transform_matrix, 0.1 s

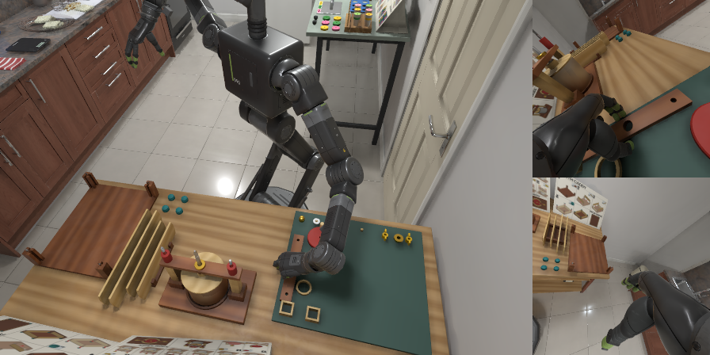R 271 -317 437, 0 0 -100, 100 0 0, 96, tips 15 -12 123, 21 106 124, 4 106 125, -13 107 122, -28 104 102. L 325 516 26, -11 -8 -99, -56 83 0, 46, tips 15 -16 124, 24 -77 125, 6 -77 125, -10 -41 66, -22 -40 59. Base. Camera 696 861 1042, -42 -52 -74, -74 67 -4
right matrix: 0.000 1.000 0.000 0.271 1.000 0.000 0.001 -0.317 0.001 0.000 -1.000 0.437; gripper: 0.096; thumb: 0.015 -0.012 0.123; index: 0.021 0.106 0.124; middle: 0.004 0.106 0.125; ring: -0.013 0.107 0.122; little: -0.028 0.104 0.102
left matrix: -0.820 -0.561 -0.114 0.325 -0.556 0.828 -0.080 0.516 0.139 -0.002 -0.990 0.026; gripper: 0.046; thumb: 0.015 -0.016 0.124; index: 0.024 -0.077 0.125; middle: 0.006 -0.077 0.125; ring: -0.010 -0.041 0.066; little: -0.022 -0.040 0.059
base: 0.000 0.000 0.000

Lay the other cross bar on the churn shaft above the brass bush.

right matrix: 0.000 1.000 0.000 0.271 1.000 0.000 0.002 -0.317 0.002 0.000 -1.000 0.437
left matrix: -0.819 -0.561 -0.115 0.325 -0.556 0.827 -0.080 0.516 0.140 -0.001 -0.990 0.025; gripper: 0.042; thumb: 0.015 -0.020 0.124; index: 0.023 -0.073 0.125; middle: 0.006 -0.074 0.125; ring: -0.010 -0.041 0.065; little: -0.021 -0.040 0.059
